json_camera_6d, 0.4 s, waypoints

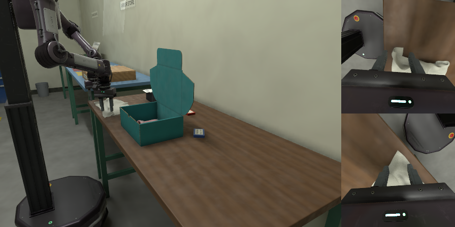R -358 -25 1304, 2 94 34, -98 -4 18, 44. L -493 -101 1527, 2 94 33, 88 -18 45, 51. Base. Camera 446, 0 -94 -33
{"right": {"position": [-0.358, -0.025, 1.304], "rotation": [-0.179, 0.336, -0.925, -0.984, -0.042, 0.175], "gripper": 0.044}, "left": {"position": [-0.493, -0.101, 1.527], "rotation": [-0.483, -0.281, 0.829, 0.875, -0.178, 0.449], "gripper": 0.051}, "base": [0.000, 0.000, 0.000]}

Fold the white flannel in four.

{"right": {"position": [-0.363, 0.001, 1.311], "rotation": [-0.220, 0.320, -0.922, -0.975, -0.071, 0.209], "gripper": 0.044}, "left": {"position": [-0.497, -0.078, 1.535], "rotation": [-0.482, -0.283, 0.829, 0.876, -0.157, 0.456], "gripper": 0.051}, "base": [0.000, 0.000, 0.000]}
